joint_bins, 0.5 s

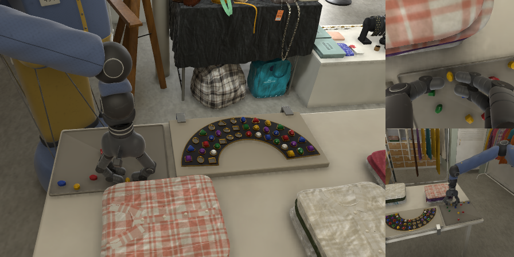R joints 112 33 -124 100 -66 14 -66, 793 -215 -4, 0 0 -100, -76 -65 1, 19, tips 0 -21 159, 15 20 161, -15 20 160. Torso joints 521. Base. Camera 1339 -530 725, -52 54 -66, 70 71 3

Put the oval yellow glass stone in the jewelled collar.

127 128 128 128 129 127 128 21 128 133 128 128 123 128 128 124 128 128 128 128 128
